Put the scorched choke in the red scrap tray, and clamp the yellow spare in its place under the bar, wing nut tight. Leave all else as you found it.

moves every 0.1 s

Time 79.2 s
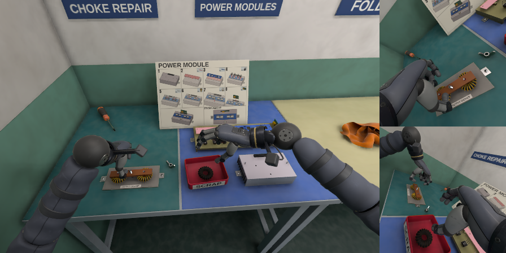C541 R515608346445584505425448541061t516509624i524585626m507584626r490540566l479539559e609597276 L448623344500600500505500400028t516483607i516423608m506457574r490459565l478461558e406621269

Lt503509512i501488514m499495522
Lt500519516i503478516m499473543r500501500
Lt497525512i506478510m500448544
Lt498519505i505489503m501445527r500501501
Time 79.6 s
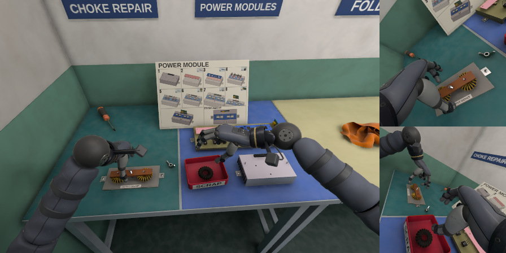C541 R515608346445584505425448541061t516509624i524585626m507584626r490540566l479539559e609597276 L448624344500600500505500400082t516506624i520397625m505420623r490460566l479461559e406621269

Lt499510500i505494499m501466507
Lt499504499m501483500
hold
hold
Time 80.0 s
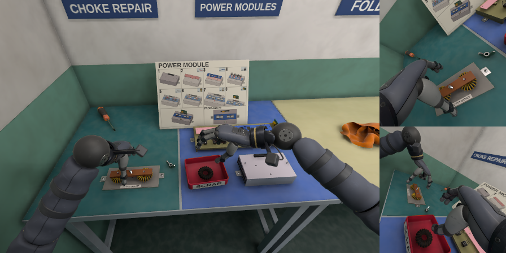C541 R515608346445584505425448541061t516509624i524585626m507584626r490540566l479539559e609597276 L448624344500600500505500400096t515512623i524394624m506394625r490460566l479461559e406621269

L504500501500503500500t500496501i500508501m500505500
L510500503500505500500t500488502i500516502m500512500
L519500506500508500500t500487501i500515501
L527500509500511500500t500487500i500512500m500511500
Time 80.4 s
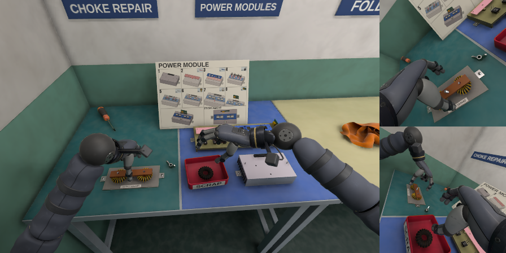C541 R515608346446584505425448541061t516509624i524585626m507584626r490540566l479539559e610597276 L454624346500600500496500400078t515500625i524410626m506405625r490460566l479461559e408621272

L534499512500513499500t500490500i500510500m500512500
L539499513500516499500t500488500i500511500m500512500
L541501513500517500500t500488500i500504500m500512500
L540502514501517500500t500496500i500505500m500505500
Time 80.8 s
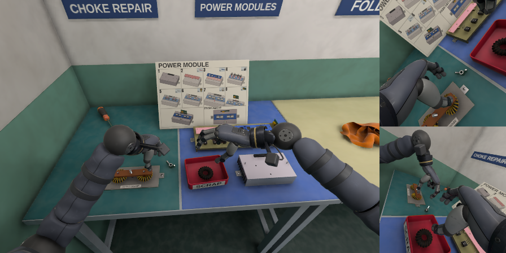C541 R515608346446584505425448541061t516509624i524585626m507584626r490540566l479539559e609597276 L471624352500600499472499404051t515486625i524420626m506420626r490460566l479461559e415620280

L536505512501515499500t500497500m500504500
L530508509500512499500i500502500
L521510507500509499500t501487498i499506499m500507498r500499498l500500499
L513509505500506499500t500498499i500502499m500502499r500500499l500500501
